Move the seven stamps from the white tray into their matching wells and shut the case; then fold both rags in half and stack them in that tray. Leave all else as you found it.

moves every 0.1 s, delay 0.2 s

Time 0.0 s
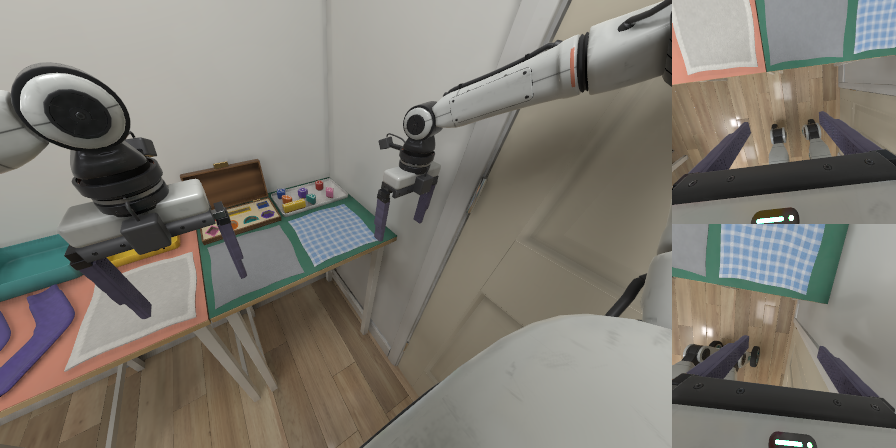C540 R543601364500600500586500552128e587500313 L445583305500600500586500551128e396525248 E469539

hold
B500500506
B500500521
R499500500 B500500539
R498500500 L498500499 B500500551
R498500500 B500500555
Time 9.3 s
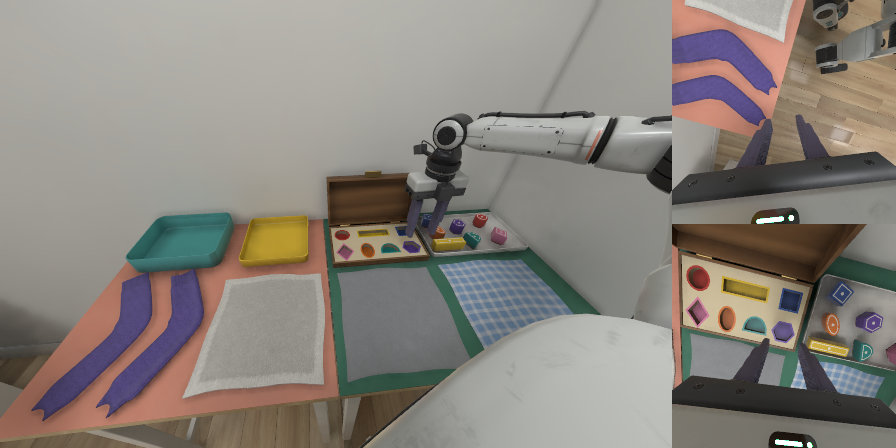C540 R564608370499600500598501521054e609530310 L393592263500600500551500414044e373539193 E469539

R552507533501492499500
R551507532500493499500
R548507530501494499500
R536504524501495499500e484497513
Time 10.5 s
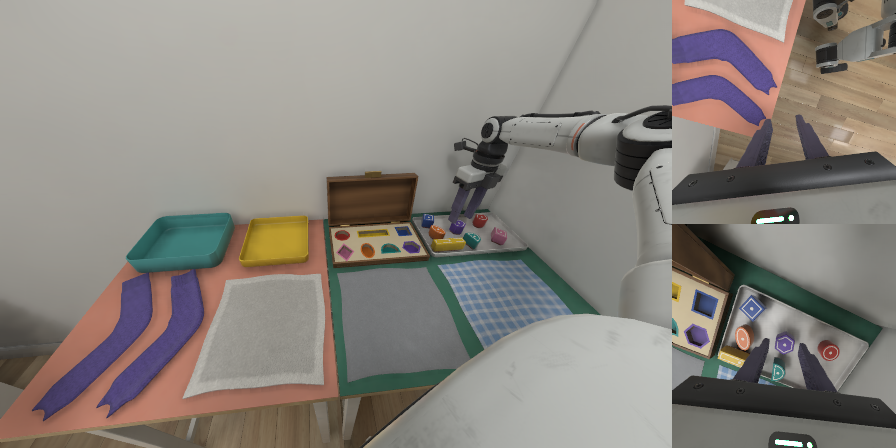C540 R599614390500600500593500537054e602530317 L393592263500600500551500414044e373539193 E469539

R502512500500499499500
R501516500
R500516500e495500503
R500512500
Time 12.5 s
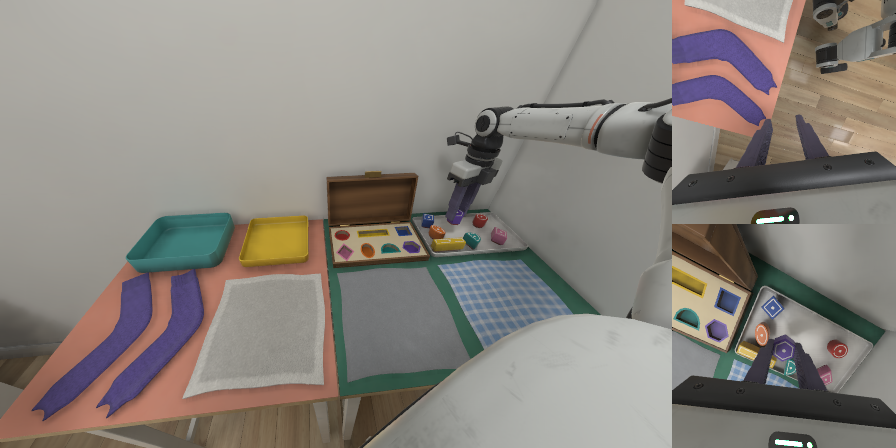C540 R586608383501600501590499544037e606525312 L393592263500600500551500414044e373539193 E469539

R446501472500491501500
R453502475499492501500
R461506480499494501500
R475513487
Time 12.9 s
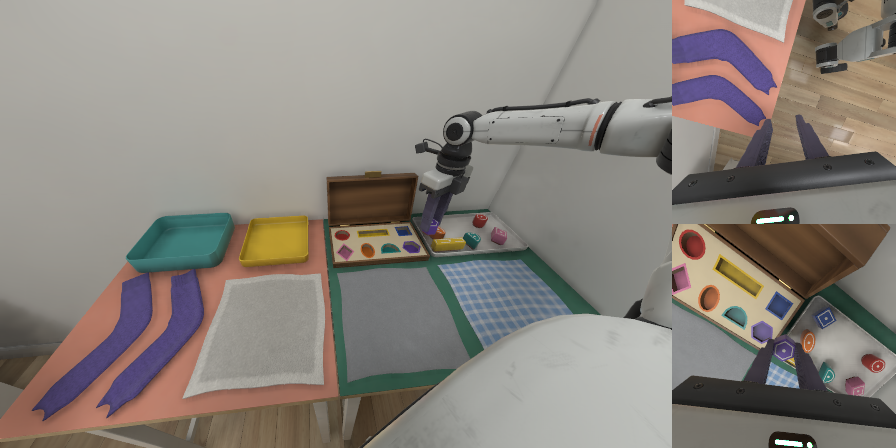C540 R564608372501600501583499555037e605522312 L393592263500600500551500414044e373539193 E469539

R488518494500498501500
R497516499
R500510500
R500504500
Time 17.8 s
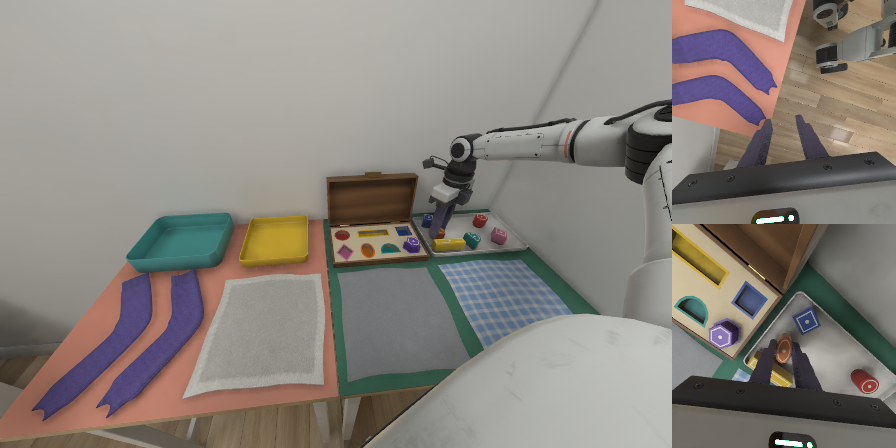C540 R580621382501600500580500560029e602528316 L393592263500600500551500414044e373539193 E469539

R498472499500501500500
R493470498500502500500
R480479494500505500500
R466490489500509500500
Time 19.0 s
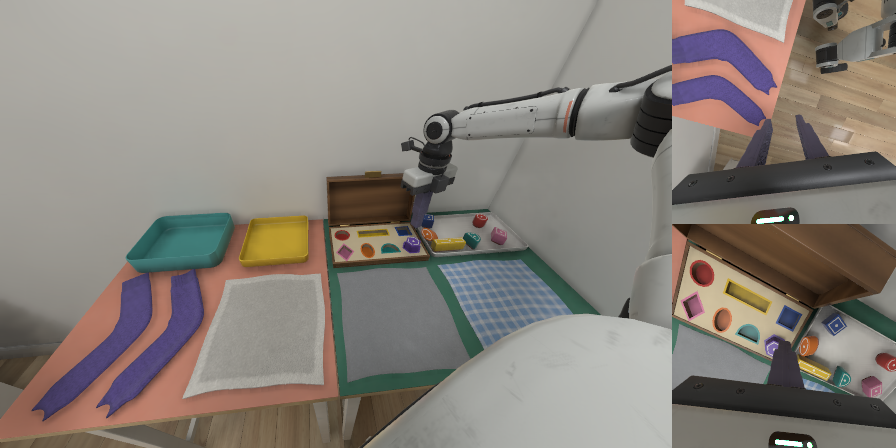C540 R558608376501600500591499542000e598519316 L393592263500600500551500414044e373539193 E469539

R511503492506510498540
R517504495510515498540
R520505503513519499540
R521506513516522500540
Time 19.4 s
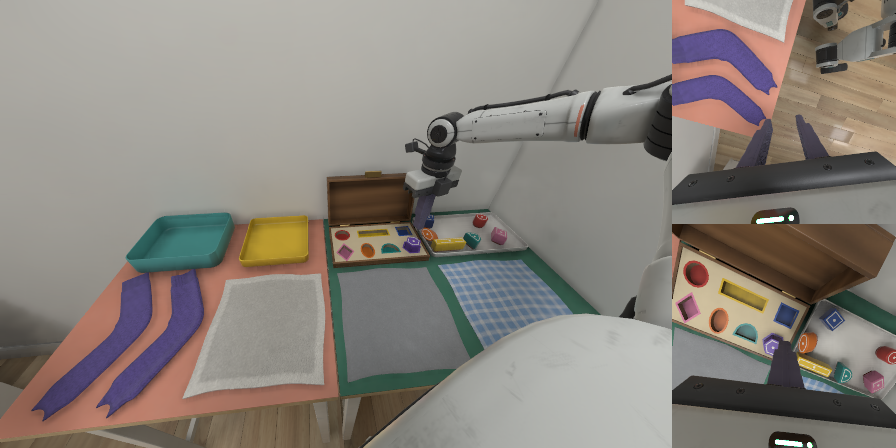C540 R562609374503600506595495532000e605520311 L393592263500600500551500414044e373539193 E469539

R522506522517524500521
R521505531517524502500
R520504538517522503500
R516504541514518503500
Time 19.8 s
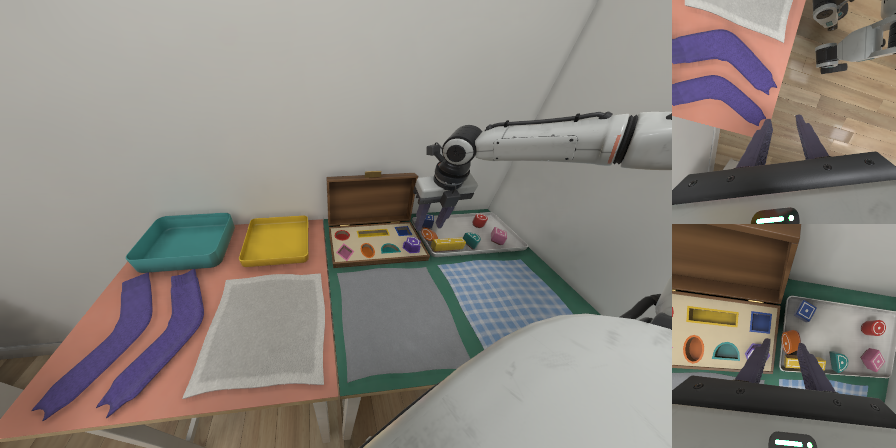C540 R571611381509596528600491497051e612526306 L393592263500600500551500414044e373539193 E469539

R511503538511513503500
R506501526507508502500
R502500512504503501500
R500499504
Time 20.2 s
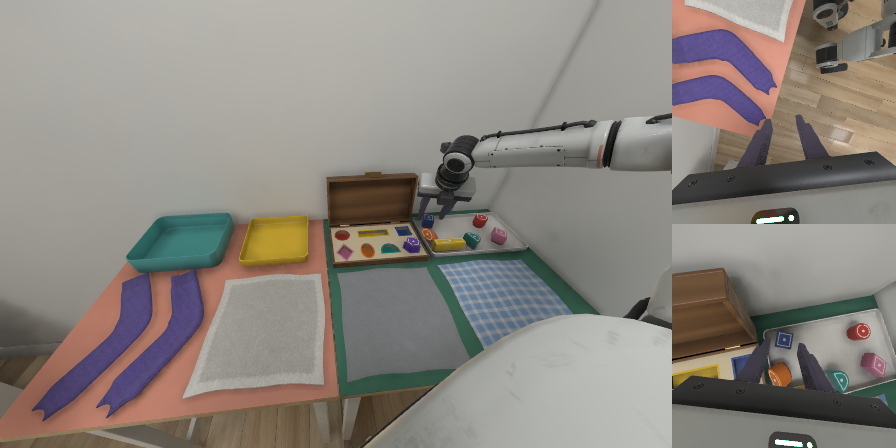C540 R577613397513589543596499472051e607524310 L393592263500600500551500414044e373539192 E469539

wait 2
R500500500
R500501500
R501506499
R501510498
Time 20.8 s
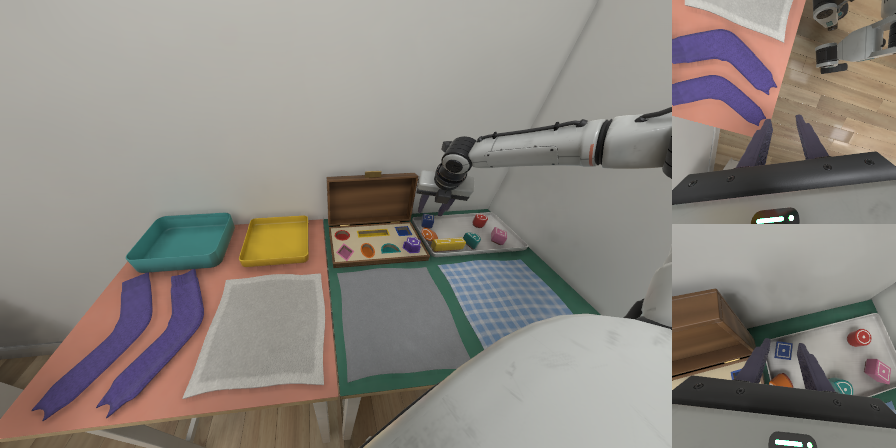C540 R578612399514588545596500471051e607524311 L393592263500600500551500414044e373539193 E469539

R501515499
R500516500
R500511500
R500506500500500500460
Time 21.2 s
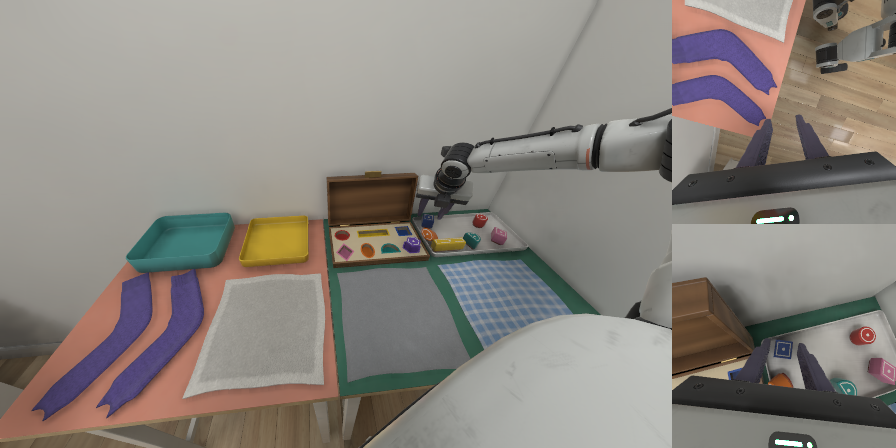C540 R578617398514588545596500471051e606526312 L393592263500600500551500414044e373539193 E469539

R500502500500500500460
R500500500500500500460
hold
hold
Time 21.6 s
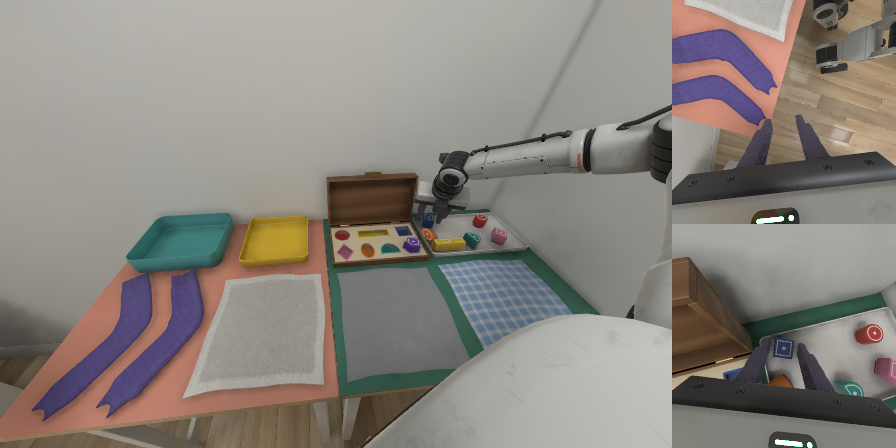C540 R578620398514588545596500471051e606526313 L393592263500600500551500414044e373539193 E469539

hold
hold
R500500500500500500466
R500498500
R500490500
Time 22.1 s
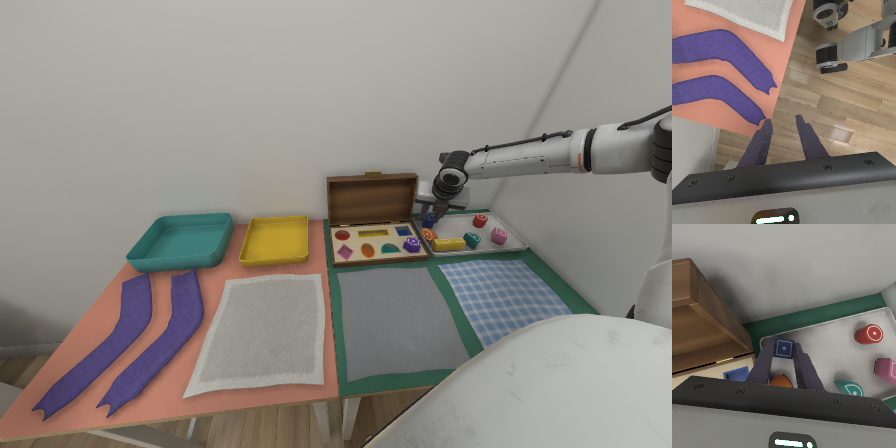C540 R578620398514588545596500471033e606526312 L393592263500600500551500414044e373539193 E469539

R499479500
R498472499500499500500
R494470497500497500500
R481479490500491500500
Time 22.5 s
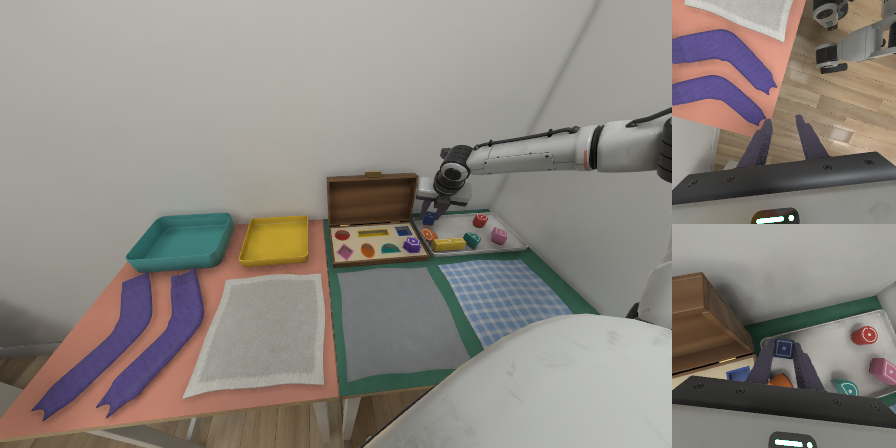C540 R578614398513588545596500471033e608525310 L393592263500600500551500414044e373539193 E469539

R468491483500484500500
R458499479500479500500
R455502478500478500500
R467510483500484500500
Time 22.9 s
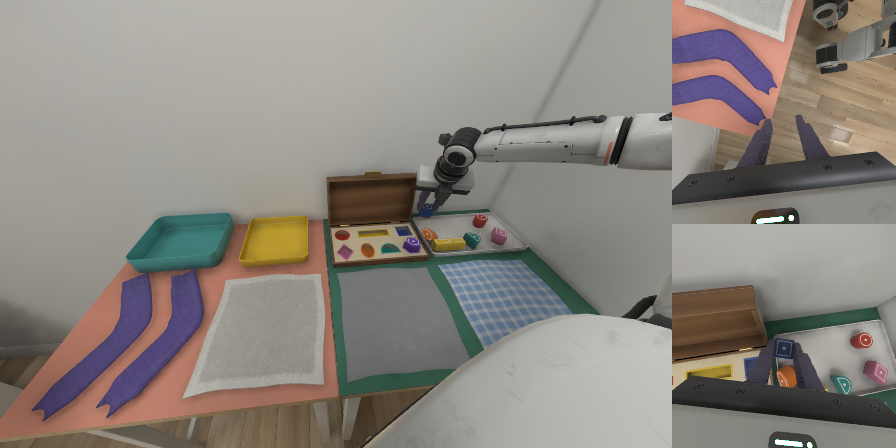C540 R567606393505588547599500489033e611525307 L393592263500600500551500414044e373539193 E469539

R481517491500491500500
R492518496499496501500
R497513499
R500507500
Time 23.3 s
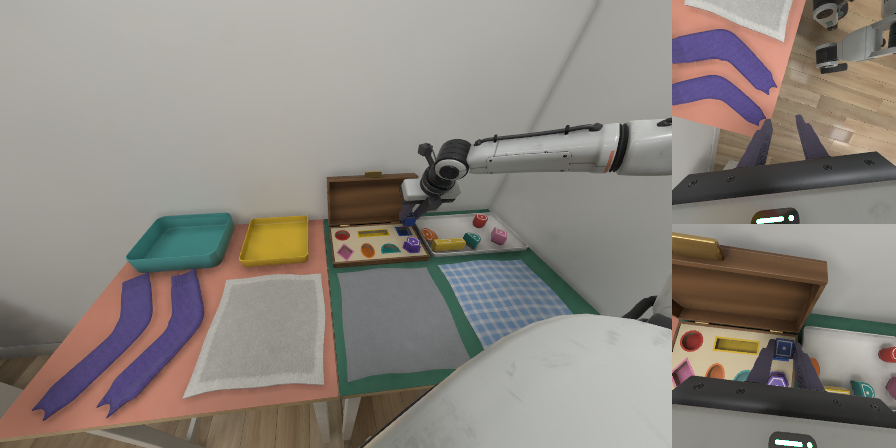C540 R555611387496588547600499509033e610525308 L393592263500600500551500414044e373539193 E469539

hold
hold
hold
R501501500
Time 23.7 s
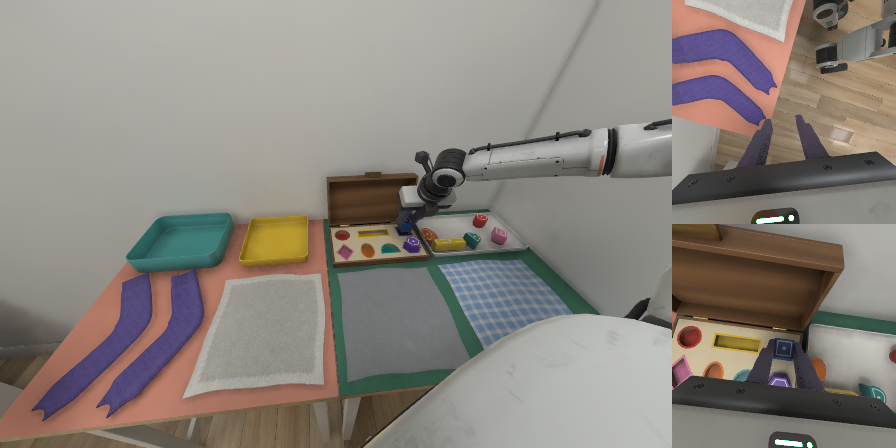C540 R555614387495589546600500510033e609526309 L393592263500600500551500414044e373539193 E469539

R501502501500499500500
R501505501
R501507500
R500509500
R500509500
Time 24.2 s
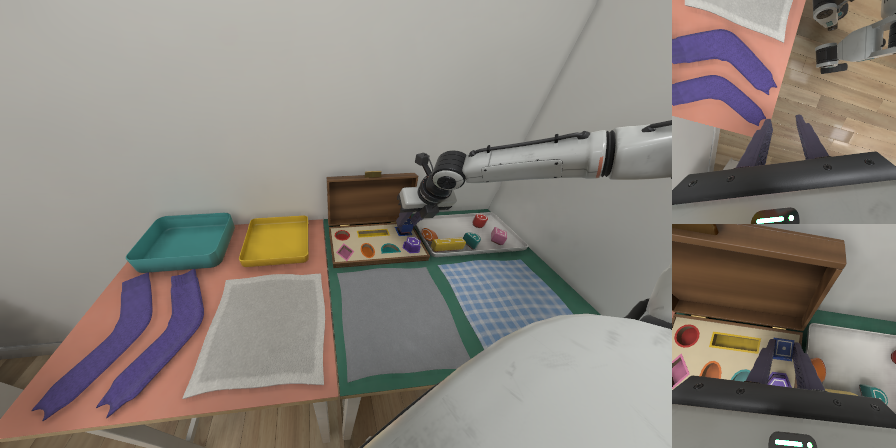C540 R555616387495589546599500511033e609526309 L393592263500600500551500414044e373539193 E469539

R500507500
R500505500
hold
hold
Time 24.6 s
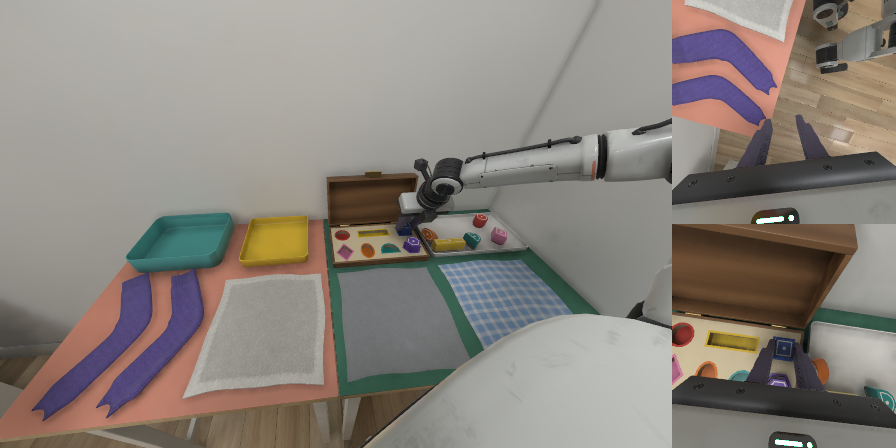C540 R555619387495588546599500511033e608526310 L393592263500600500551500414044e373539193 E469539

R500500500500500500510
hold
hold
hold
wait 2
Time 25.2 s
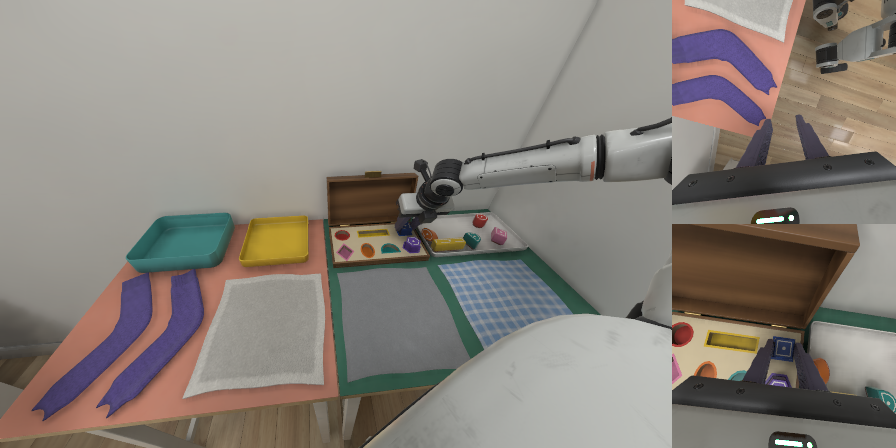C540 R555619387495588546599500511043e608526310 L393592263500600500551500414044e373539193 E469539

R500499500
R500491500
R500484499
R503483497499500500500
R508487495496500499540
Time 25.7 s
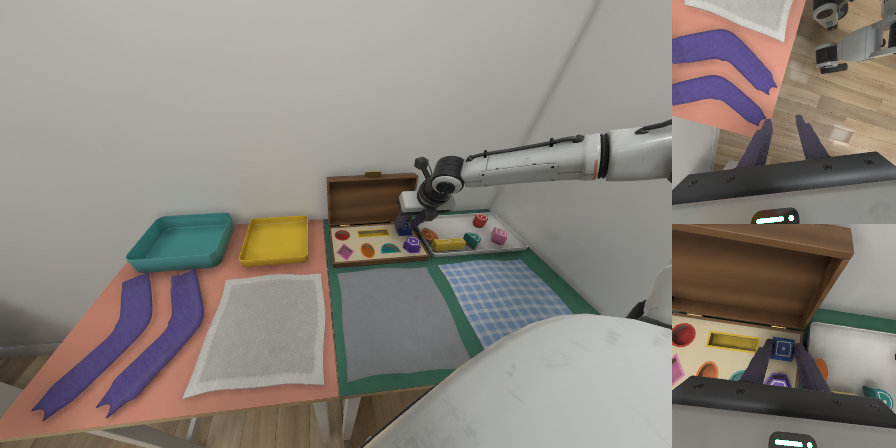C540 R555616387495588546599500511043e609526309 L393592263500600500551500414044e373539193 E469539

R520494489491501498540
R531500483486501498540
R537504477482500498540
R540504475480500498525e508516494
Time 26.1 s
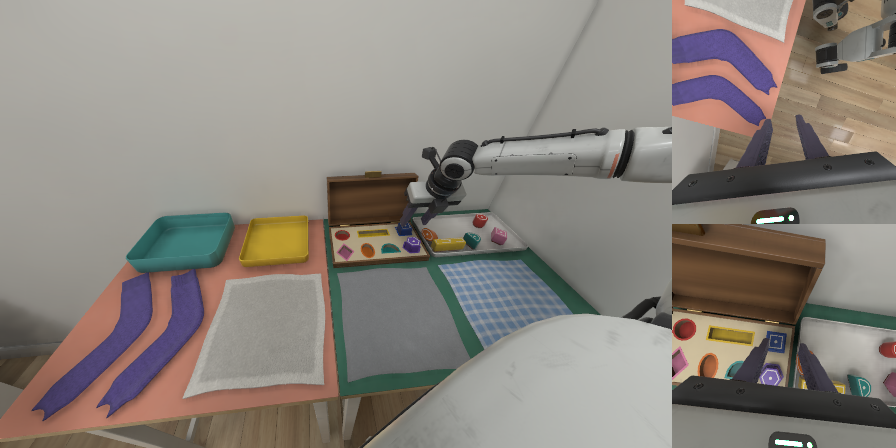C540 R563612382497594535600500510077e614529305 L393592263500600500551500414044e373539193 E469539

R539503475480500497500
R536502477482500497500
R526502483487500498500
R515501491493500499500
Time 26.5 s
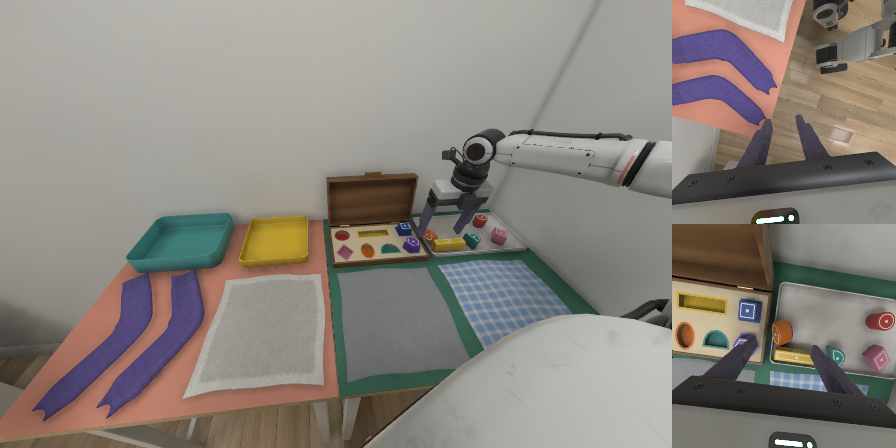C540 R580614372499600507599500510102e617534302 L393592263500600500551500414044e373539192 E469539

R507500496497500499500
hold
hold
hold
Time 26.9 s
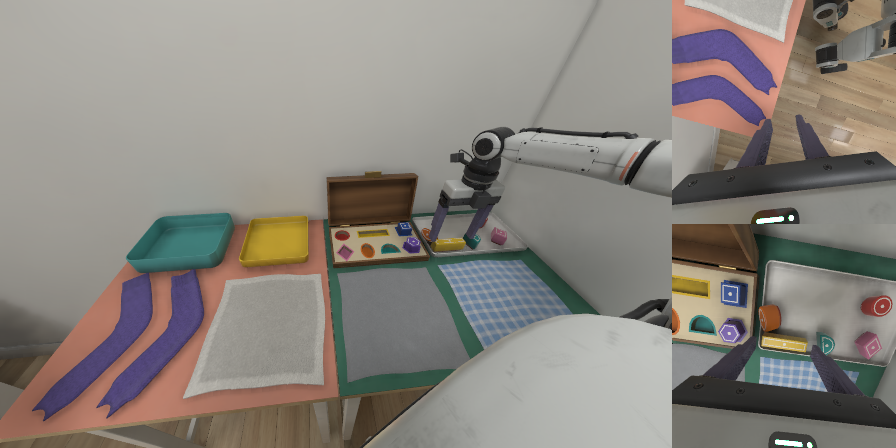C540 R584614369500600500599500511102e617534302 L393592263500600500551500414044e373539192 E469539

R500505501
R501511501499501500500
R501515501
R500516501
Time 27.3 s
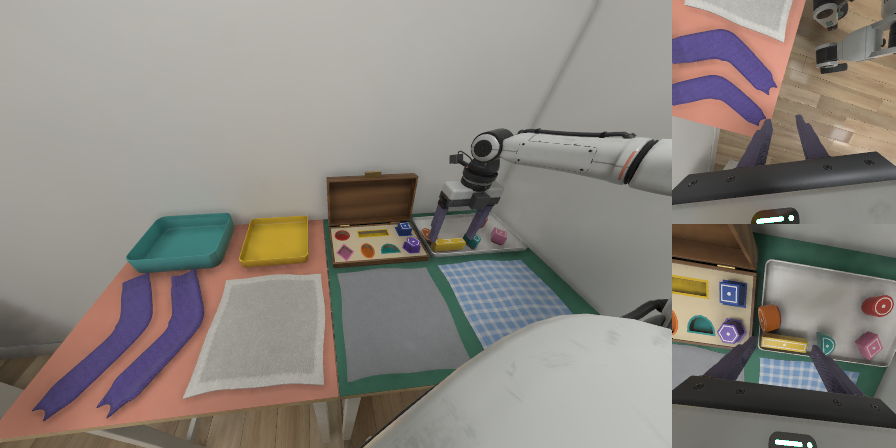C540 R584616370500600500600500510102e616533303 L393592263500600500551500414044e373539193 E469539

R500512500
R500506500501500500460
R500502500500500500460
R500500500500500500460
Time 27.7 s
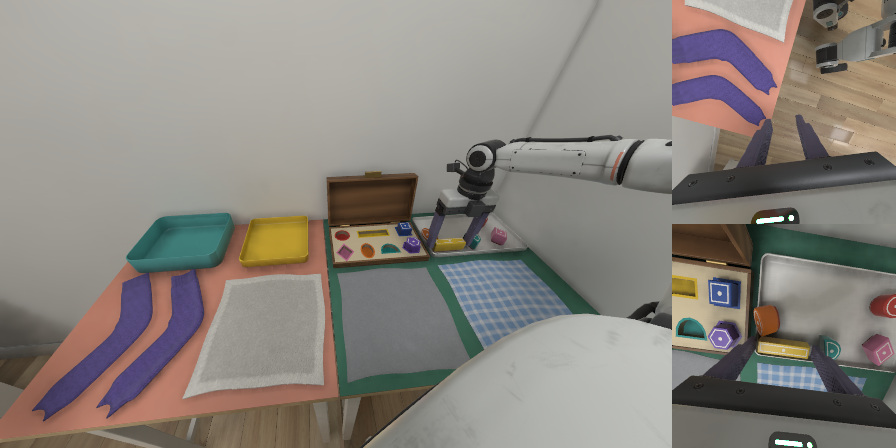C540 R584622370500600500600500510102e615533305 L393592263500600500551500414044e373539192 E469539

hold
R500500500500500500460
R500500500500500500490
R500498500500500500490
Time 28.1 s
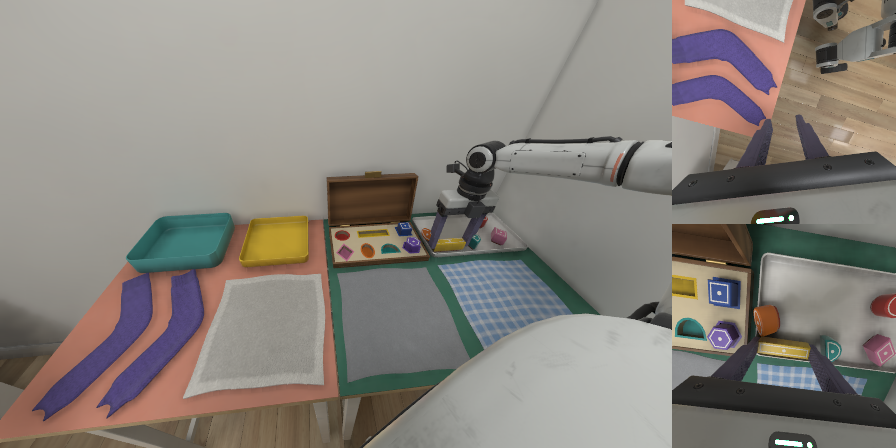C540 R584622370500600500600500510089e615533305 L393592263500600500551500414044e373539193 E469539

R500489500500500500490
R500479500
R498472501
R494470501
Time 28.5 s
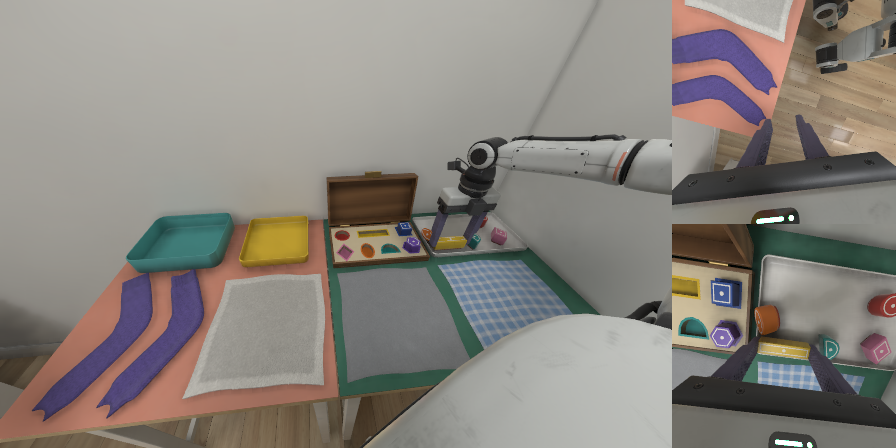C540 R584617370500600500600500510089e615533304 L393592263500600500551500414044e373539192 E469539

R481478505
R467490509
R453497513
R444499515
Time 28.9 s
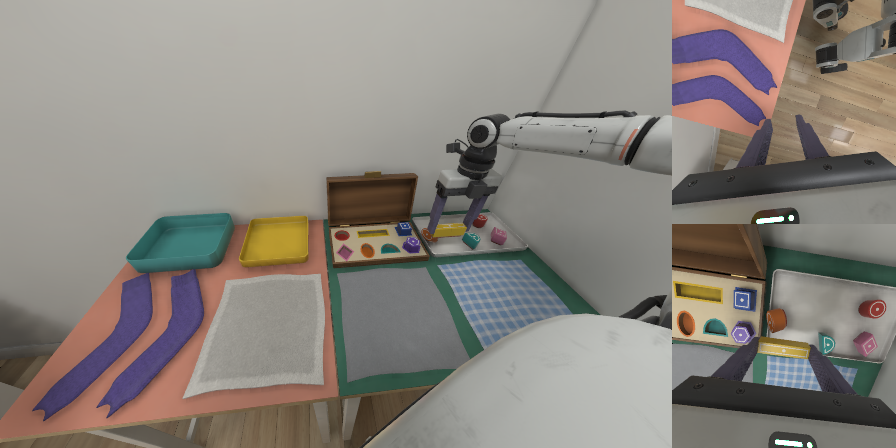C540 R576608372501600500600499510089e610524308 L393592263500600500551500414044e373539193 E469539

R440500515
R440500516
R441499516
R445500515
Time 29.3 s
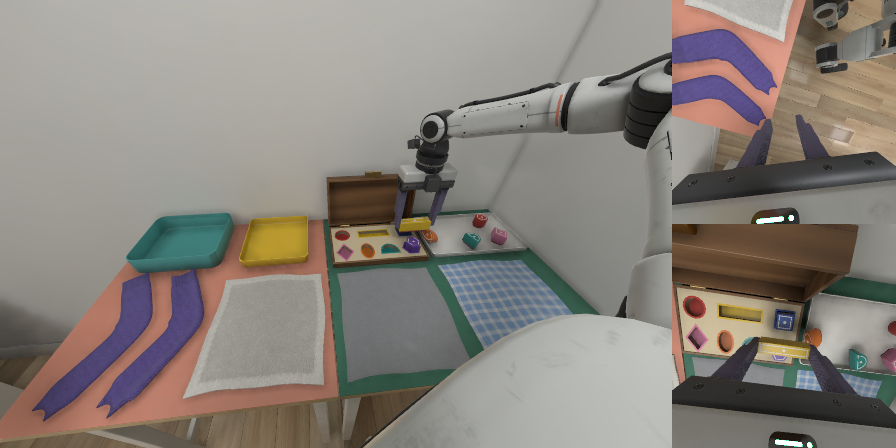C540 R554608377501600499600499510089e595516317 L393592263500600500551500414044e373539193 E469539

R458506511
R473512507
R488516504
R497516502
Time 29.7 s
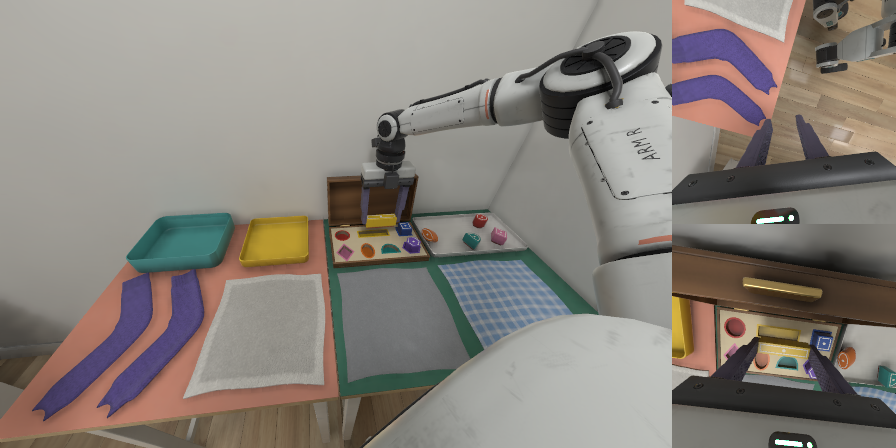C540 R532611383501600499600499510089e573516327 L393592263500600500551500414044e373539193 E469539

R501510501
R501503500
hold
hold
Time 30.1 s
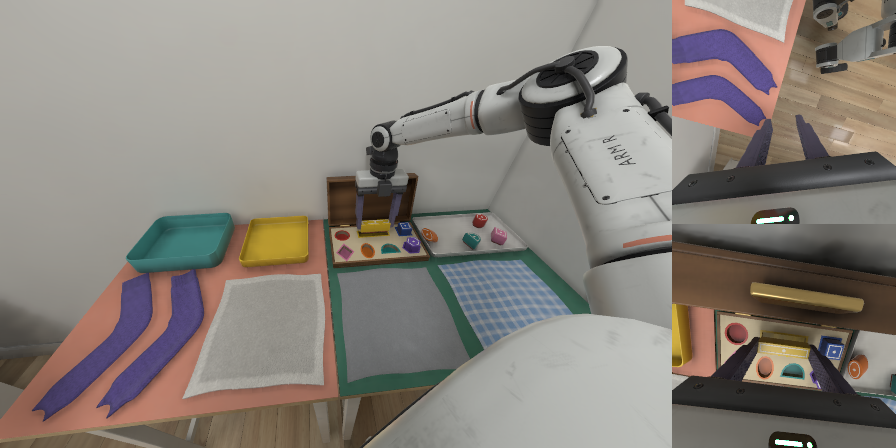C540 R531615384500600500600500510089e572519328 L393592263500600500551500414044e373539192 E469539

hold
R500501501
R499503502
R499506501
R500508500
R500509500
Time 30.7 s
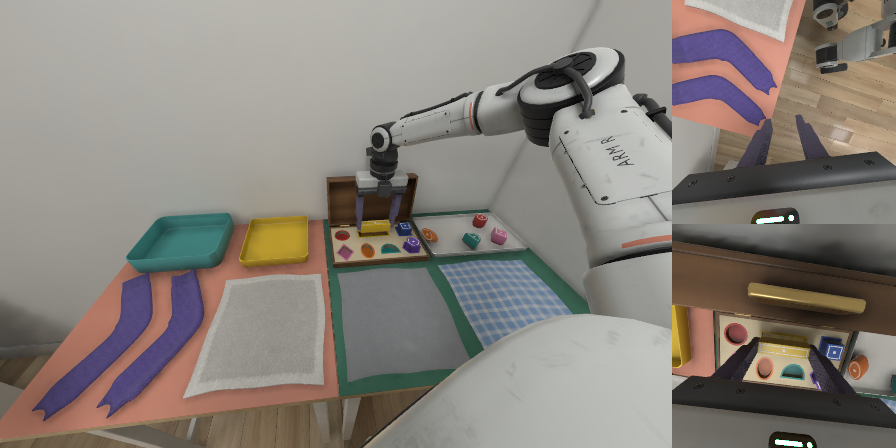C540 R531616384500600499600500510089e571519329 L393592263500600500551500414044e373539192 E469539

R500510500
R500508500
R500504500
R500502500
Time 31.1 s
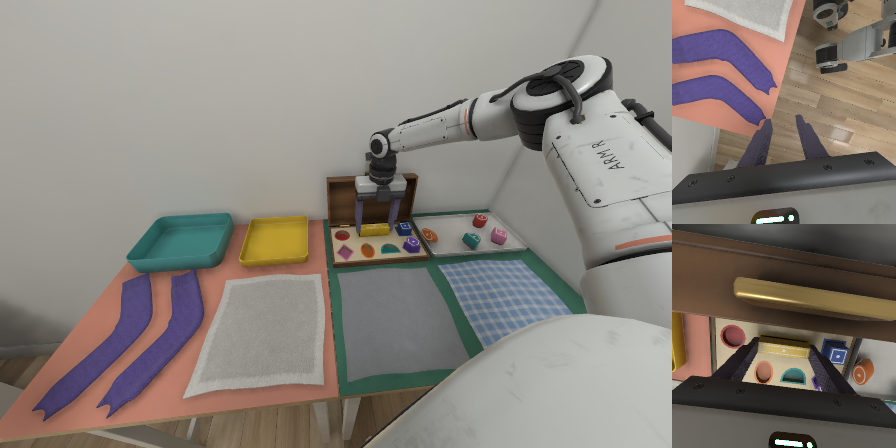C540 R531621384500600499600500510089e571521329 L393592263500600500551500414044e373539192 E469539

hold
hold
R500500500500500500510
hold
hold
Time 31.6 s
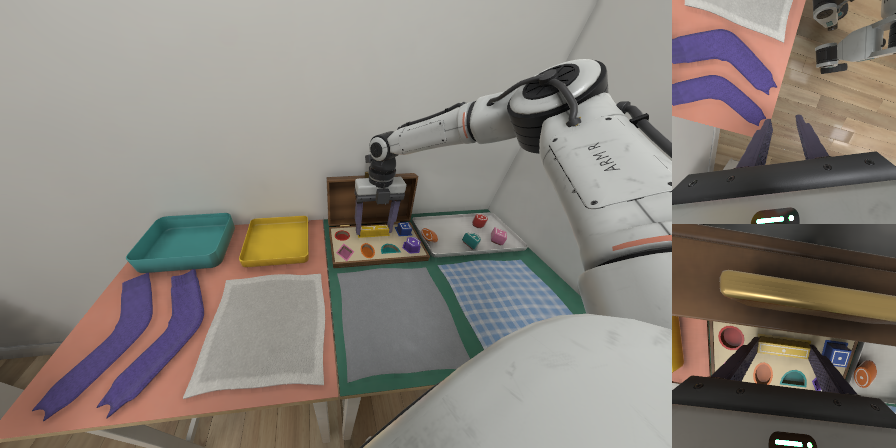C540 R531621384500600500600500510089e571522330 L393592263500600500551500414044e373539193 E469539

hold
R500499500
R500492500
R501484500
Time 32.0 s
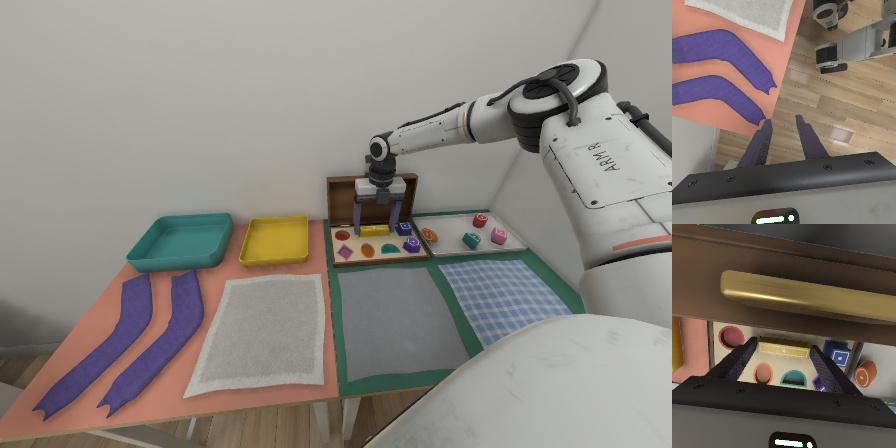C540 R531621384500600500600500510099e571521329 L393592263500600500551500414044e373539192 E469539

R505482499500499500500
R512486498500498500460
R527492497500497500460
R543498495500495500460
